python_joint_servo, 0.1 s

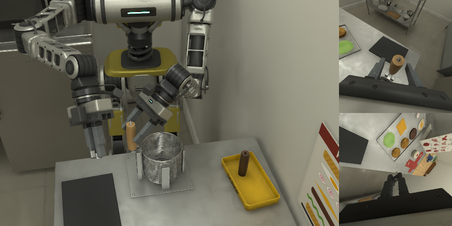R joints 100 21 -88 60 -107 62 -96, 702 -118 1157, 67 13 -73, 44 72 54, 14. L joints 37 -7 -16 98 36 -92 153, 520 -40 1044, 37 -68 -63, -88 -47 0, 56. Torso joints 457. Camera 1418 -7 1891, -75 6 -65, 9 100 0
right.servo_j([1.740, 0.368, -1.532, 1.047, -1.862, 1.075, -1.683])
right.gripper.move(0.014)
left.servo_j([0.638, -0.127, -0.285, 1.719, 0.620, -1.606, 2.667])
left.gripper.move(0.056)
torso.move(0.457)

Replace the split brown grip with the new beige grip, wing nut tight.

right.servo_j([1.757, 0.355, -1.535, 1.054, -1.808, 1.145, -1.814])
right.gripper.move(0.000)
left.servo_j([0.675, -0.099, -0.227, 1.802, 0.652, -1.710, 2.714])
